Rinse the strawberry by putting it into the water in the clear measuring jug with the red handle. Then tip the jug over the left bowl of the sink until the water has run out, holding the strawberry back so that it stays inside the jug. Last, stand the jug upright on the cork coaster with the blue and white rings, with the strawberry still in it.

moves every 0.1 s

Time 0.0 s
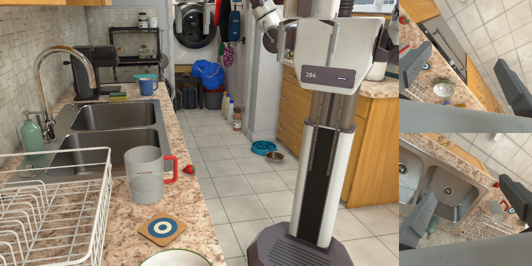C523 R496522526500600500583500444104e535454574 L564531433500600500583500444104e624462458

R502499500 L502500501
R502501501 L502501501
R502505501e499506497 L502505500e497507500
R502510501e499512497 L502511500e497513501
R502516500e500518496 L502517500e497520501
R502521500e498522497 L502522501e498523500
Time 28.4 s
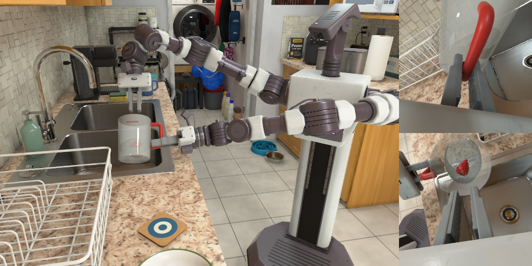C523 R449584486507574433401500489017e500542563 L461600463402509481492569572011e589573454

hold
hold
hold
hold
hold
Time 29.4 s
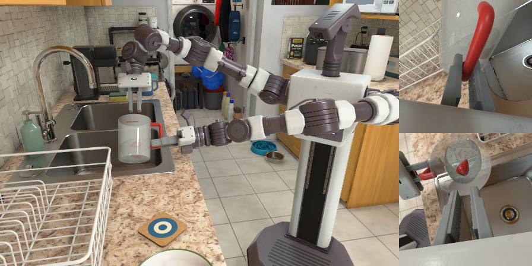C523 R449584486507574433401500489017e500542563 L461600463402509481492569572011e589573454

hold
hold
hold
hold
hold
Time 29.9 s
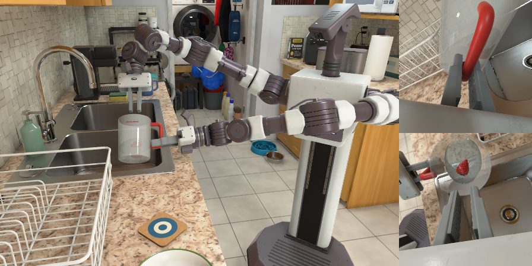C523 R449584486507574433401500489017e500542563 L461600463402509481492569572011e589573454

hold
hold
hold
hold
hold
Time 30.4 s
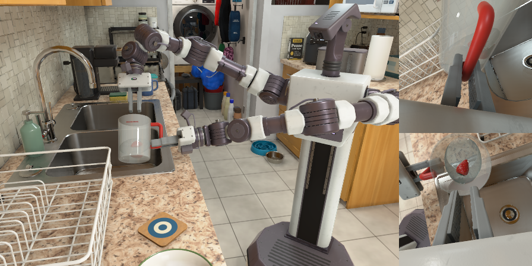C523 R449584486507574433401500489017e500542563 L461600463402509481492569572011e589573454

hold
hold
hold
hold
hold
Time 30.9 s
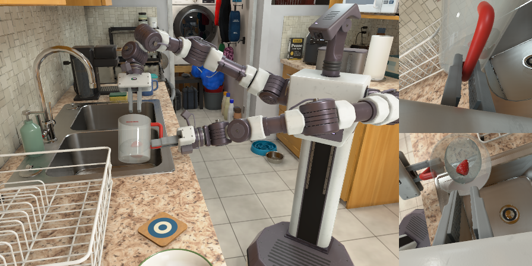C523 R449584486507574433401500489017e500542563 L461600463402509481492569572011e589573454

hold
hold
hold
hold
hold
